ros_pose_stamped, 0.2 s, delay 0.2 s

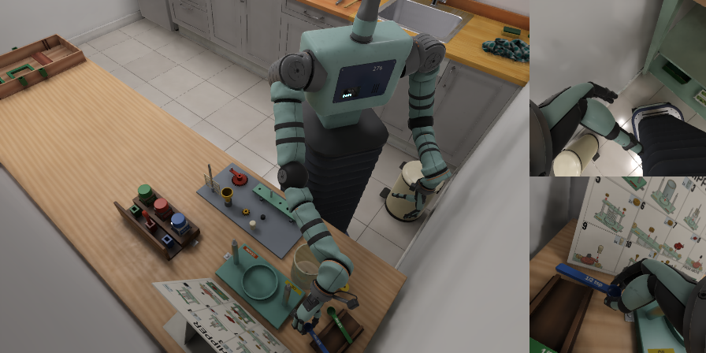R 625 -350 928, 29 4 -95, 17 -99 1, 17, tips 13 24 104, 18 54 105, 4 53 105. L 308 154 878, -48 -43 -77, -69 -35 63, 81, tips 13 10 103, 18 -89 104, 3 -90 105. Base. Camera 813 -553 1896, -60 19 -78, 28 96 2
right_pose: {position: {x: 0.6254, y: -0.3496, z: 0.9283}, orientation: {x: -0.985, y: -0.084, z: -0.150, w: 0.010}}
right_gripper: {position: 0.0168}
right_thumb: {thumb_x: 0.0129, thumb_y: 0.0243, thumb_z: 0.1042}
right_index: {index_x: 0.0183, index_y: 0.0543, index_z: 0.1045}
right_middle: {middle_x: 0.0035, middle_y: 0.0531, middle_z: 0.1047}
left_pose: {position: {x: 0.3084, y: 0.1542, z: 0.8780}, orientation: {x: 0.815, y: -0.468, z: -0.105, w: 0.326}}
left_gripper: {position: 0.0806}
left_thumb: {thumb_x: 0.0127, thumb_y: 0.0103, thumb_z: 0.1033}
left_index: {index_x: 0.0178, index_y: -0.0890, index_z: 0.1043}
left_middle: {middle_x: 0.0034, middle_y: -0.0895, middle_z: 0.1053}
base: {forward: 0.0000, left: 0.0000, turn_left: 0.000}

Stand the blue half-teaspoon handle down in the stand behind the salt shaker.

right_pose: {position: {x: 0.6181, y: -0.3567, z: 1.0129}, orientation: {x: -0.980, y: -0.189, z: -0.066, w: -0.005}}
right_gripper: {position: 0.0018}
right_thumb: {thumb_x: 0.0138, thumb_y: 0.0349, thumb_z: 0.1010}
right_index: {index_x: 0.0178, index_y: 0.0484, index_z: 0.1026}
right_middle: {middle_x: 0.0037, middle_y: 0.0501, middle_z: 0.1035}
left_pose: {position: {x: 0.3085, y: 0.1543, z: 0.8780}, orientation: {x: 0.815, y: -0.468, z: -0.105, w: 0.326}}
left_thumb: {thumb_x: 0.0127, thumb_y: 0.0102, thumb_z: 0.1033}
left_middle: {middle_x: 0.0034, middle_y: -0.0894, middle_z: 0.1053}
base: {forward: -0.0001, left: 0.0000, turn_left: 0.000}
